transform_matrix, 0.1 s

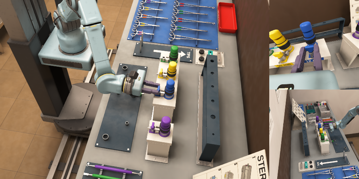R 565 -400 146, 100 -2 -5, -2 -100 0, 23. Base. Camera 608 -1026 917, -12 62 -77, 98 19 0
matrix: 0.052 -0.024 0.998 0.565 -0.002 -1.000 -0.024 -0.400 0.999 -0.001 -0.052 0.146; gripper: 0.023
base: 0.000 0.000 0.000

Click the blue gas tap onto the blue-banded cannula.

matrix: 0.063 -0.024 0.998 0.566 -0.002 -1.000 -0.024 -0.401 0.998 0.000 -0.063 0.139; gripper: 0.000
